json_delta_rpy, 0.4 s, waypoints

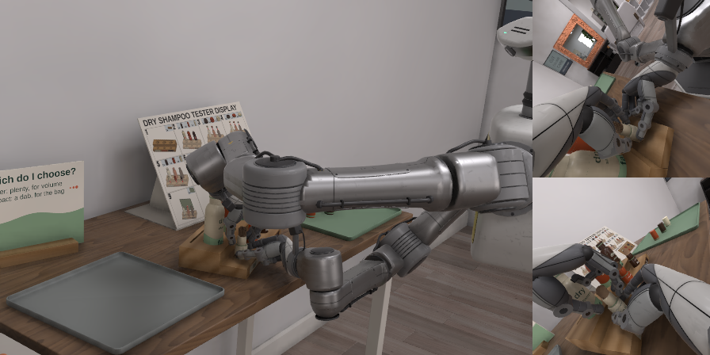R 611 117 881, 95 16 -28, 17 -99 0, 9, tips 16 34 133, 16 70 135, 7 49 67, -11 46 60. L 618 120 914, 20 -20 -96, 49 87 -8, 29, tips 15 -28 134, 26 -73 136, 7 -73 136, -11 -44 70. Base. Camera -22 1462 1497, 39 -88 -28, -90 -42 7

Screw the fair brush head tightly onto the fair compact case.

{"right": {"position": {"x": 0.0, "y": -0.3, "z": 0.1}, "rotation": {"roll": 0.1, "pitch": 0.0, "yaw": 0.0}, "grip": 0.00, "thumb": {"thumb_x": 6.0, "thumb_y": 39.0, "thumb_z": -18.1}, "index": {"index_x": 7.8, "index_y": -39.3, "index_z": -20.1}, "middle": {"middle_x": -0.1, "middle_y": -0.2, "middle_z": 0.5}, "ring": {"ring_x": 0.0, "ring_y": -0.2, "ring_z": 0.4}}, "left": {"position": {"x": -1.1, "y": -1.1, "z": 0.2}, "rotation": {"roll": -0.6, "pitch": -0.2, "yaw": 34.9}, "thumb": {"thumb_x": 0.1, "thumb_y": 0.5, "thumb_z": -0.1}, "index": {"index_x": 0.0, "index_y": -0.1, "index_z": 0.0}, "middle": {"middle_x": 0.0, "middle_y": 0.1, "middle_z": 0.0}, "ring": {"ring_x": 0.0, "ring_y": 0.3, "ring_z": 1.3}}}
